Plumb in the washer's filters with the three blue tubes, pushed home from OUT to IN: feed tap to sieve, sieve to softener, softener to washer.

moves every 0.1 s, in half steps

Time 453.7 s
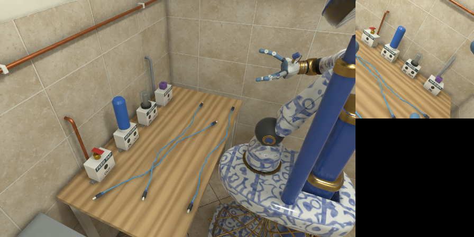C539 R591622486400507506506502600142t500418647i571541647m429541647e632582412

hold
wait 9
R494498502t500506500i495497500m505497500
R491498505t500512500i490494500m510494500
Ri490494500m510494500
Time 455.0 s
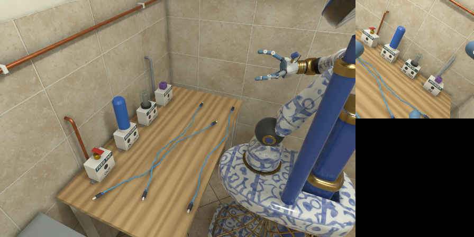C539 R589622486400507506506502600131t500427647i564537647m436537647e631582412

Rt500509499i491495499m509495499
Rt500506500i491495500m509495500
Rt500506500i490495500m510495500
Rt500506500i490494500m510494500
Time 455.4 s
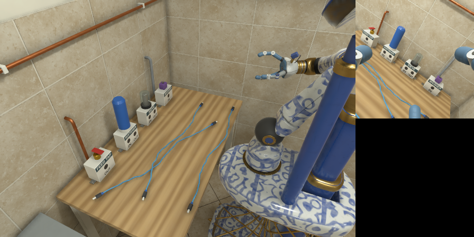C539 R590622486400507506506502600108t500435647i553531647m447531647e631582412

Rt500507500i490494500m510494500
R492498502496500499500t500507500i490494500m510494500
R476496510487498498500t500508500i490494500m510494500
R456494521477498495500t500508500i490494496m510494496
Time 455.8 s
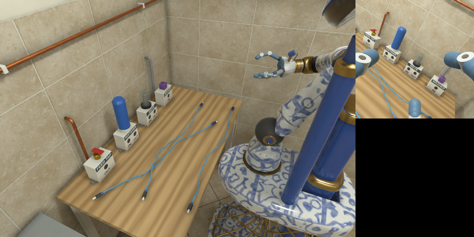C539 R586622488400509504505509599085t500444647i541524647m459524647e630581414

R438494529466498492500t500509500i490494492m510494492
R415494530456496489500t500509500i490494488m510494488
R392496531449498485500t500509498i490494489m510494489e422466545
R370500528441500481500t500511493i490494493m510494493e403464544
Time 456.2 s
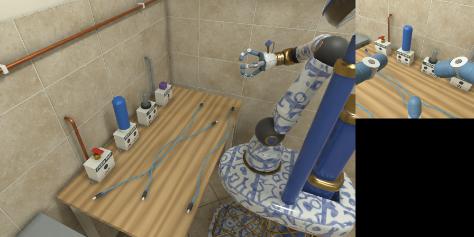C539 R565621494402519497506543590057t500455646i528516634m472516634e618575422

R351506520434502479500t500512489i496498497m504498497e390468538
R334514506431506476500t500513488i497499499m503499499e374474527
R324524488429510471500t500511492i497498500m503498500e362482510
R315534470428512467500t500508496i497498500e353494494
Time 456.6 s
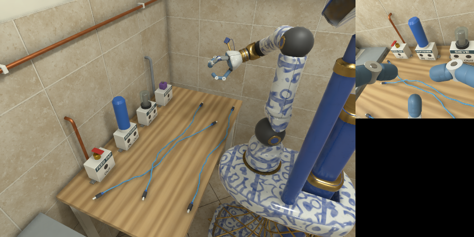C539 R529626493408536486523580555040t500471633i523514633m477514633e592569428

R311546450429516464500t500504500i499499499m501499499e348506474
R315558430436522464500t500497502i496498498m504498498
R317566404446522463500t500495500i499500500m501500500e365530429
R313574374463512466500t500502499e375542408
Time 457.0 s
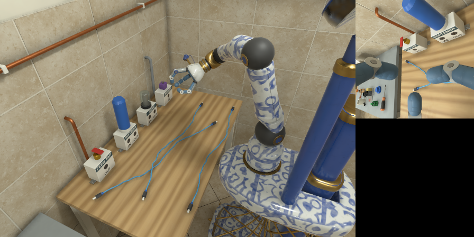C539 R488639475418553478552585512037t500469634i521512632m479512632e560573418

R308586338489496472500t500505499e394556389
R321596302506482479500e419564375
R353602283511476484500e446570373
R391608283513478487500e468570376
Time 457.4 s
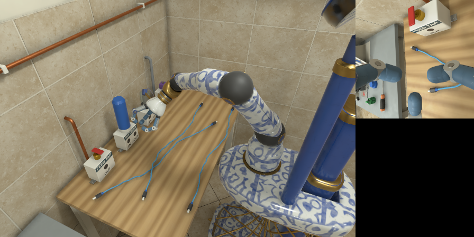C539 R453662432432567471563574522034t500475633i521513633m479512633e541587393

R430606300511482490500e488566388
R460598321508484493500e502562403
R481586353506486494500e508556422
R495568388504490494500e510544442
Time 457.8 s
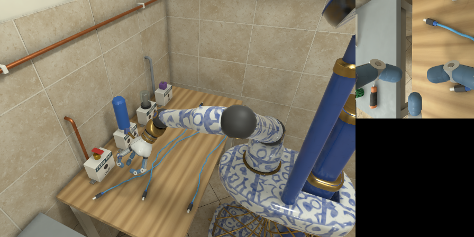C539 R445682396440574468565568534034t500475633i521513633m479512633e540601371

R500548422503492497500e510530461
R502524461e506516479
R502506487e502504493
R500500500
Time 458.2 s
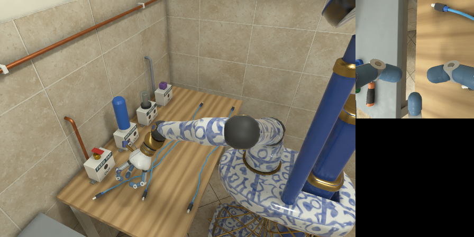C539 R446687388442574467565567536034t500475633i521513633m479512633e541605366

hold
hold
R487504504
R470510510
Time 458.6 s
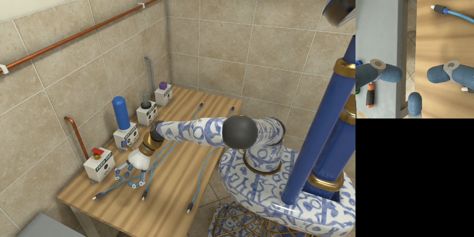C539 R443688389442574467565567536034t500475633i521513633m479512633e540605366

R452516516
R440520517e449538519
R427528522500498500500e439550526
R418534525e432556537
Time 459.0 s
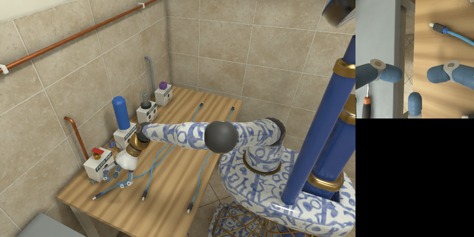C539 R429693393442575467565566537034t500475633i521513633m479512633e529614371

R416540526e435560540
R421546522501498502500e442564540
R439554512e452560535
R454562502e466556524
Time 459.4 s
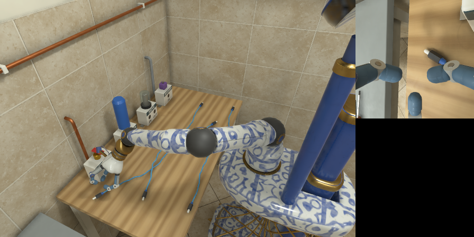C539 R413704397443575466565566538034t500475633i521513633m479512633e516627380

R472558497499500503500e477548514
R483550493e482540510
R488538496e491528505
R492528496e492524502
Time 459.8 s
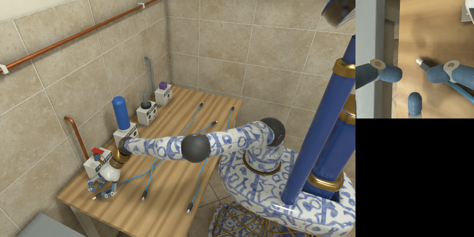C539 R409715396443574466564567538034t500475633i521513633m479512633e512636382

R497516497e496512501
hold
hold
hold
R498510507
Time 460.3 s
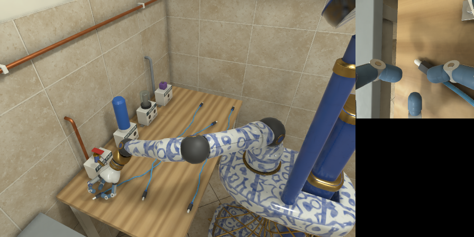C539 R409716396442574466564567538034t500475633i521513633m479512633e511638383

R497524516
R496532514500498500500
R499534509
R501526504
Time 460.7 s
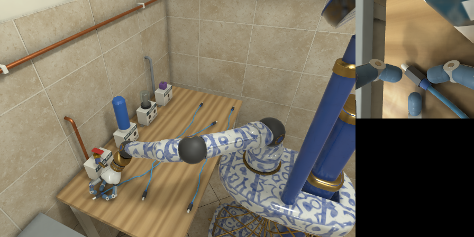C539 R408723398443574465564567539034t500475633i521513633m479512633e509642385

R501518502
R500518500
Ri501504501
Rm500505501
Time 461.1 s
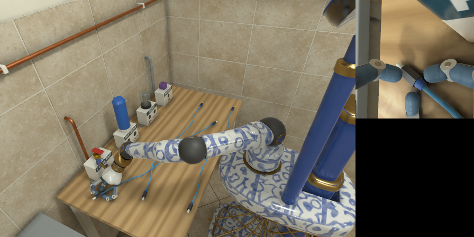C539 R409723399443575466564567539031t500475633i521508631m479508632e509642386

Ri502506502
Rt500503499i498504502m503503501
Rt500506499i496502501m504502501
Ri496501501m504501501
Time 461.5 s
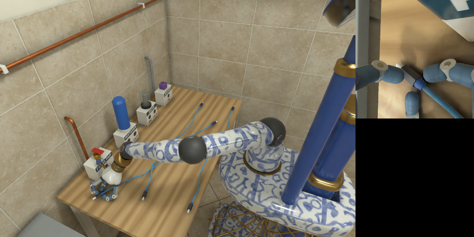C539 R409723399443575466564566539028t500479632i520508632m479508632e509642386

Rt500504500i495501501m505501501
Rt500503500i495501501m505501501
Rt500503500i495501501m505501501
Rt500503501i495501501m506501501
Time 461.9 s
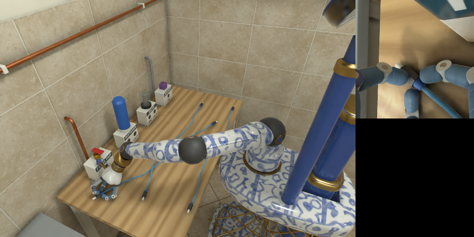C539 R409724399443575466564566539019t500483632i517505632m483505632e509642386

Rt500504500i495501500m506501500
Rt500504500i495501500m506501500
Rt500499500i495501501m506501501
Rt500499500i495501501m501503501
